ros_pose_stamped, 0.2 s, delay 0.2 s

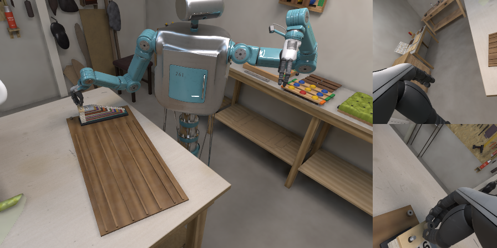R 215 -605 129, 1 0 -100, -37 -93 0, 12, tips 15 31 124, 24 57 126, 7 57 125. L 315 411 510, 0 0 -100, -100 0 0, 96, tips 15 12 123, 21 -106 124, 4 -106 125. Base. Camera 1312 241 937, -79 -15 -59, -23 97 5
right_pose: {position: {x: 0.2155, y: -0.6047, z: 0.1290}, orientation: {x: 0.982, y: -0.186, z: 0.006, w: 0.001}}
right_gripper: {position: 0.0116}
right_thumb: {thumb_x: 0.0154, thumb_y: 0.0308, thumb_z: 0.1239}
right_index: {index_x: 0.0239, index_y: 0.0573, index_z: 0.1255}
right_middle: {middle_x: 0.0068, middle_y: 0.0574, middle_z: 0.1254}
left_pose: {position: {x: 0.3149, y: 0.4108, z: 0.5103}, orientation: {x: 0.707, y: -0.707, z: 0.001, w: 0.001}}
left_gripper: {position: 0.0960}
left_thumb: {thumb_x: 0.0151, thumb_y: 0.0120, thumb_z: 0.1231}
left_index: {index_x: 0.0212, index_y: -0.1057, index_z: 0.1242}
left_middle: {middle_x: 0.0041, middle_y: -0.1062, middle_z: 0.1253}
base: {forward: 0.0000, left: 0.0000, turn_left: 0.000}

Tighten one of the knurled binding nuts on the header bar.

right_pose: {position: {x: 0.2160, y: -0.6034, z: 0.1291}, orientation: {x: 0.881, y: -0.474, z: 0.002, w: 0.001}}
right_gripper: {position: 0.0000}
right_thumb: {thumb_x: 0.0162, thumb_y: 0.0391, thumb_z: 0.1212}
right_index: {index_x: 0.0228, index_y: 0.0526, index_z: 0.1240}
right_middle: {middle_x: 0.0063, middle_y: 0.0511, middle_z: 0.1226}
left_pose: {position: {x: 0.3145, y: 0.4112, z: 0.5099}, orientation: {x: 0.707, y: -0.707, z: 0.001, w: 0.002}}
